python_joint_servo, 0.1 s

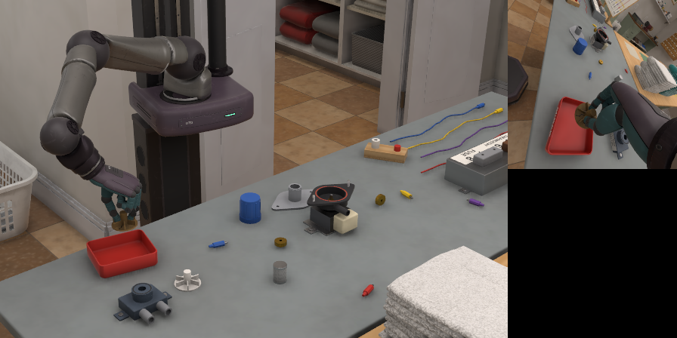R joints 64 72 56 45 -16 89 -104, 533 -346 105, 0 1 -100, 30 96 1, 4, tips 16 32 124, 16 57 125, 7 45 63, -10 43 55, -22 42 50. Torso joints 729. Base. Camera 2046 -820 1014, -79 41 -45, 46 89 0
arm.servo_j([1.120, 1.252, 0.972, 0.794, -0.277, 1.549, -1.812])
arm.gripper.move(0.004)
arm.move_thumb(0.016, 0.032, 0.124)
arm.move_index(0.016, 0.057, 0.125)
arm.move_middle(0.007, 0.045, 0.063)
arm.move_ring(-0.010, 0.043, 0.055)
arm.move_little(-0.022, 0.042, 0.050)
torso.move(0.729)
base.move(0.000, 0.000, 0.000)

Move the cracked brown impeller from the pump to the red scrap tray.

arm.servo_j([1.113, 1.297, 0.952, 0.764, -0.292, 1.535, -1.848])
arm.gripper.move(0.000)
arm.move_thumb(0.019, 0.050, 0.118)
arm.move_index(0.019, 0.040, 0.118)
arm.move_ring(-0.011, 0.042, 0.056)
arm.move_little(-0.021, 0.041, 0.051)
